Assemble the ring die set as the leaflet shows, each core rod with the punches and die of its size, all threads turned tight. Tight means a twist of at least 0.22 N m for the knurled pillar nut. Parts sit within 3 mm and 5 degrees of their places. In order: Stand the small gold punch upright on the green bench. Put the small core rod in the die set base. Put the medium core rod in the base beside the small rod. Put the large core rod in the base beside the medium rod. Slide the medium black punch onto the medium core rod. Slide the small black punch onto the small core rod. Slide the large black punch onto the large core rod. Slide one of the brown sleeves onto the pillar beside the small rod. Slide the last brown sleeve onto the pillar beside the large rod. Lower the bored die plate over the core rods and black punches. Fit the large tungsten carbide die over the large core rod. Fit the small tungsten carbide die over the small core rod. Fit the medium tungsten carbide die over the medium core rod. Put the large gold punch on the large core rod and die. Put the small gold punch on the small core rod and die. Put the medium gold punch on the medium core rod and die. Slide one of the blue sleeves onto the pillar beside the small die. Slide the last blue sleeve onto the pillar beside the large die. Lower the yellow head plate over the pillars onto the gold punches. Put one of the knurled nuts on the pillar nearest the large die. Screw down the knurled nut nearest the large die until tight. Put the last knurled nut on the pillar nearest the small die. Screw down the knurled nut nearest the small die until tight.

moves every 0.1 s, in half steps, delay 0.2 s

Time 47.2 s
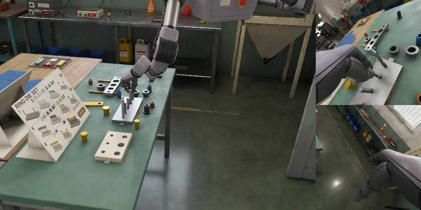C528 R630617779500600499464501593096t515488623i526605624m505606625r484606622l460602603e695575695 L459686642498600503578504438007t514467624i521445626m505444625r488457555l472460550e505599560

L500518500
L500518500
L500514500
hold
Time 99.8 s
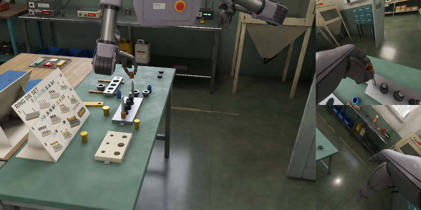C528 R597617732500600499489501599096t515488623i526605624m505606625r484606622l460602603e638575634 L460664654524591467419500441017t515469624i522436625m505437625r488458556l472460551e437621578

hold
L500506500504500499500
L500514500506500497500
L499526499
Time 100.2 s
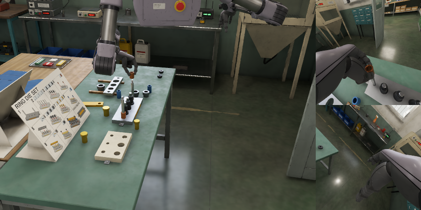C528 R597617732500600499489501599096t515488623i526605624m505606625r484606622l460602603e638575634 L460664654524591467419500441017t515469624i522436625m505437625r488458556l472460551e438621578

L500534500501500499500
L501530501
L500524500
L500520500
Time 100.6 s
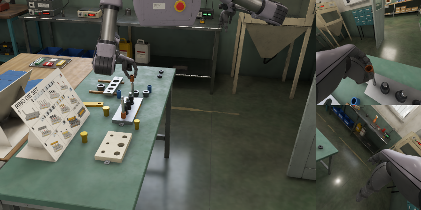C528 R597617732500600499489501599096t515488623i526605624m505606625r484606622l460602603e638575634 L460668654526592469419503441017t515469624i522436625m505437625r488458556l472460551e437621577

L500524500
L500536500
L499550501
L499564501
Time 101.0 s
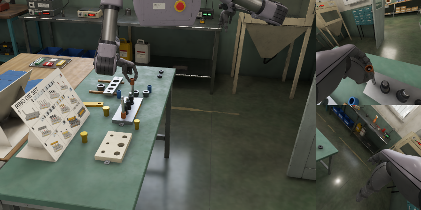C528 R597617732500600499489501599096t515488623i526605624m505606625r484606622l460602603e638575634 L460674654526592470419503441017t515469624i522436625m505437625r488458556l472460551e439622578

L500572500
L500572500
L500566500
L500556500
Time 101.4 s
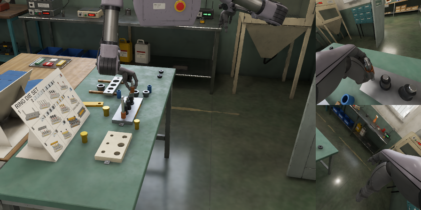C528 R597617732500600499489501599096t515488623i526605624m505606625r484606622l460602603e638575634 L460688654526592469419503441017t515469624i522436625m505437625r488458556l472460551e441623581

L500544500
L500522500t504474490i499515495m500516493r500499499l500499499
hold
hold
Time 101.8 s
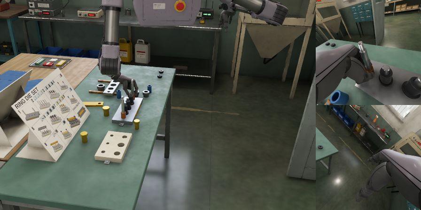C528 R597617732500600499489501599096t515488623i526605624m505606625r484606622l460602603e638575634 L460698654526592469419503441017t515469624i522436625m505437625r488458556l472460551e442625585

L499500499t502480493i499511496m500511495
L499498499t500493498i500504499m500504498
L499494499t499500500i500499500m500499500
L499488499t500501500
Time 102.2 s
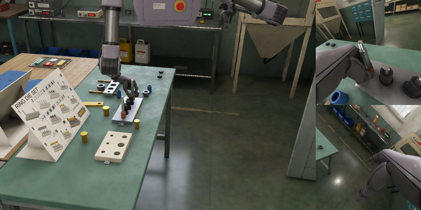C528 R597617732500600499489501599096t515488623i526605624m505606625r484606622l460602603e638575634 L460699654526592470419503441017t516469624i522436625m505437625r488457555l472459550e442625585

L500468500i500499500
L500448500t500501500m500500499
L500426500t500502500i500498500m500498500
L499410499t500507500i501494500m500493500r500502503l500501503
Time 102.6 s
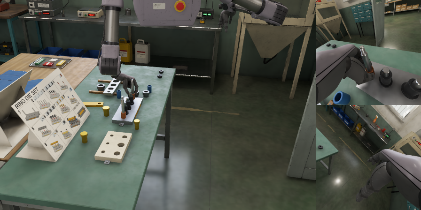C528 R597617732500600499489501599096t515488623i526605624m505606625r484606622l460602603e638575634 L460694654526592470419503441021t515471624i522434625m505435625r488457555l472459550e442624584

L500400500t500507500i501494500r500501505l500501504
L497402503m500495500r500501505l500501504
L483428525501508501500r500501506l500501504
L468460545504514504500r500501505l500501504
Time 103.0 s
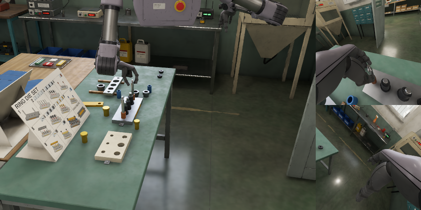C528 R597617732500600499489501599096t515488623i526605624m505606625r484606622l460602603e638575634 L460675654525592470419503441033t515477624i523429625m505429625r488458559l472460554e440622579

L475482541506512503500r500501504l500501504
L491494514l500501503
Lr500501501
L500500500
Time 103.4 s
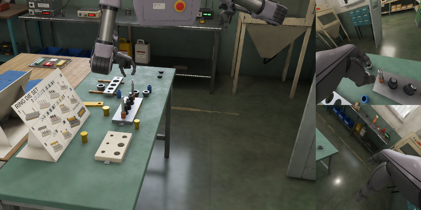C528 R597617732500600499489501599096t515488623i526605624m505606625r484606622l460602603e638575634 L455668661521593471415503447035t515479624i523428625m505428625r489459565l473462559e433623584

Li500499500
Lt500504501i500495502m500498501r500500501
Lt500514502i501487502m500490502r500502513l501502505
Lt500525501i502476501m500479502r500490539l500500526
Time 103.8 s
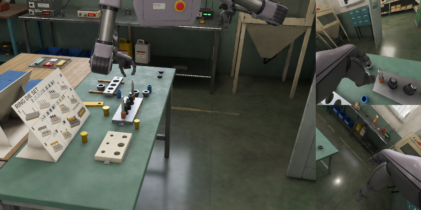C528 R597617732500600499489501599096t515488623i526605624m505606625r484606622l460602603e638575634 L455668661521593471415503447036t515479624i523427625m505428625r489460566l473462560e433623584

Lt500528498i502476498m500476501r497454554l496475546
Lt500520497i502483498m500479499r495436540l489444540
Li501490497m500486497r496453517l488442517
Lm500492498r498478500
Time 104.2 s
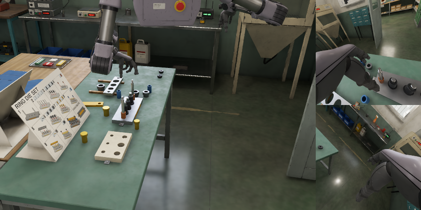C528 R597617732500600499489501599096t515488623i526605624m505606625r484606622l460602603e638575634 L455668661521593471415503447088t515506625i525401626m505404627r488435618l472452600e433623584

Lr499489498l497487495
hold
Ll499493497
Ll499495497
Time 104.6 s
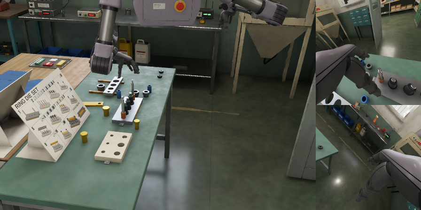C528 R597617732500600499489501599096t515488623i526605624m505606625r484606622l460602603e638575634 L455668661521593471415503447096t515512623i526397625m505394625r484397622l462404606e433623584

hold
L497500503t500493501i500501500m500502500r500502500l500502501
L485496520501506501500t500490501i500504500m500505500r500505500l501504502
L470496540506514503500t500491501i499507500m500509500r501508500l501505502
L458506560511524506500t500495500i500505499m500505500r500505500
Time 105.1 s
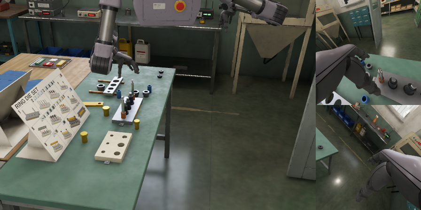C528 R597617732500600499489501599096t515488623i526605624m505606625r484606622l460602603e638575634 L455668661521593471415503447096t515508624i525400626m505395625r484395622l461402606e432623585

L451518570514530509500i500501498m500505500r500504500
L451528573517532509500t500499500m500504500r500504500
L449534571517534509500i500500499m500504500
L451540570517536506500i500501500
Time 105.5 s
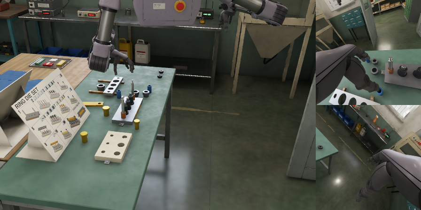C528 R597617732500600499489501599096t515488623i526605624m505606625r484606622l460602603e638575634 L446670674512596476407502463082t515501624i525405625m505403625r485402622l463410609e427626598

L452542568517536506500r500501500
L452548566518534505500
L455552560518534505500
L459560553520534503500
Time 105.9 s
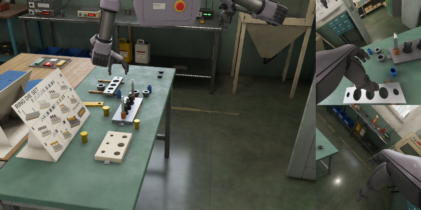C528 R597617732500600499489501599096t515488623i526605624m505606625r484606622l460602603e638575634 L435678689504599486401502488080t515501624i525406625m505405625r485405622l463410609e427626616

L468562545518532502500
L477560531513522502500
L487548515507514502500
L494530506
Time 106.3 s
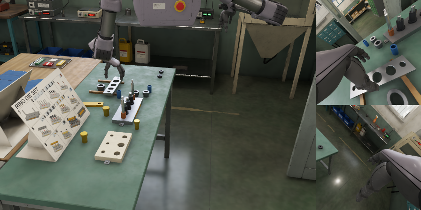C528 R597617732500600499489501599096t515488623i526605624m505606625r484606622l460602603e638575634 L427691700501600497401501511080t515501624i525406625m505405625r485405622l463410609e427624632

L499510501
L500500500501500501500
hold
hold
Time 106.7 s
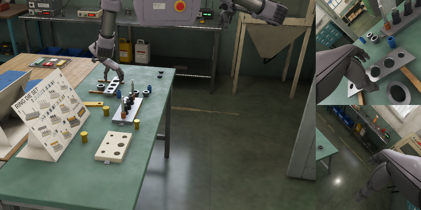C528 R597617732500600499489501599096t515488623i526605624m505606625r484606622l460602603e638575634 L426696701500600499401500515080t515501624i525406625m505405625r485405622l463410609e428623638

hold
L500534500t500495500i500504500m500504500r500503500l501503501
L503562500t500494500i499506500m500505500r500505500l501504501
L504558501t500494500i499506500m500505500l501504500
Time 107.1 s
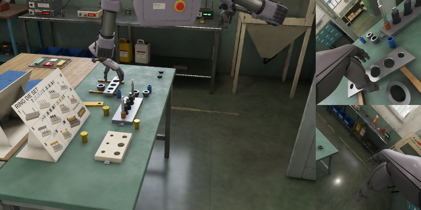C528 R597617732500600499489501599096t515488623i526605624m505606625r484606622l460602603e638575634 L426697701500600500401500515080t515501624i525406625m505406625r485405622l463410609e428623637

L501534501t500494500i499506500m500505500r500505500l500502499
L497518500t500494500i499506500m500505500r500505500
Lt500495500i499506500m500505500r500505500
Lt500495500i499505500m500505500r500505500l500502499
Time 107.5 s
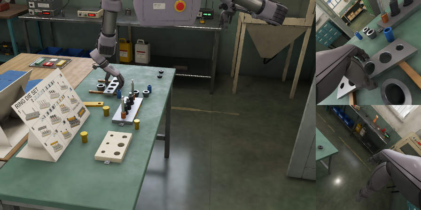C528 R597617732500600499489501599096t515488623i526605624m505606625r484606622l460602603e638575634 L426707701500600500401500515065t515493624i524414625m505412625r486412622l464417610e429621644

Lt500495500i500505500m500505500r500505500l501505500
Lt500495500i500505500m500505500r500505500l501506500
Lt500501500i500500501m500505500r500505500l500502500
Li500499500m500505500r500505500
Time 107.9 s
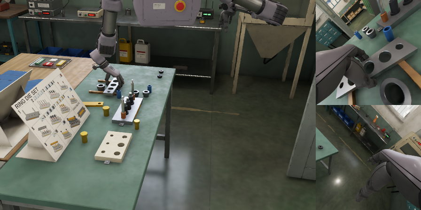C528 R597617732500600499489501599096t515488623i526605624m505606625r484606622l460602603e638575634 L426707701500600500401500515054t515488624i524420625m505419625r486418622l465419609e429621644

Lt500499500i500501500m500499500r500500499l500502500
Lt500485499i499508499m500502499r500501500
Lt501472496i499514498m500505499r500503500l500503500
Lt502465492i499517497m500509498r500504500l500504501
Lt503467492r500505499
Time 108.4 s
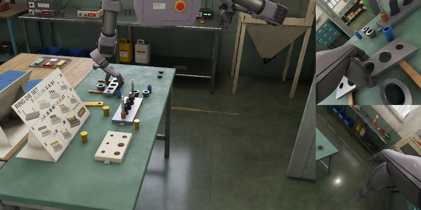C528 R597617732500600499489501599096t515488623i526605624m505606625r484606622l460602603e638575634 L426708701500600500401500515051t515488624i523422625m505421625r486419622l465420609e430621644

Lt503466492i499519497m500509498
Lr500505499l500503500
L500494500l500503500
L500490500l500503500
L500484500
L500474503
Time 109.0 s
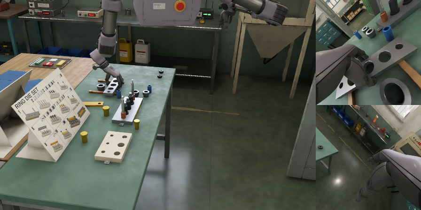C528 R597617732500600499489501599096t515488623i526605624m505606625r484606622l460602603e638575634 L426708701500600500401500516048t515486624i523423626m505423625r486420621l465420609e430621644

L497456506
L497438503
L500420486
L503400469
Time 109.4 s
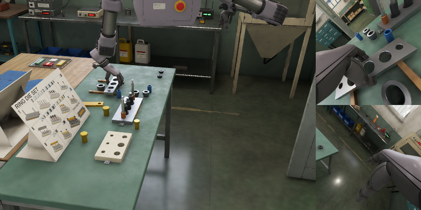C528 R597617732500600499489501599096t515488623i526605624m505606625r484606622l460602603e638575634 L426704701500600500401500515048t515486625i523422626m505423625r486420621l465421609e429622641

L507402446
L507414435
L510428424
L512434417
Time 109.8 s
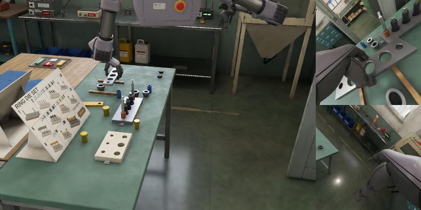C528 R597617732500600499489501599096t515488623i526605624m505606625r484606622l460602603e638575634 L427686694499600500401499515048t515486625i523422626m505423625r486420621l465421609e426625627

L510442412
L512446411
L512452411
L512456408
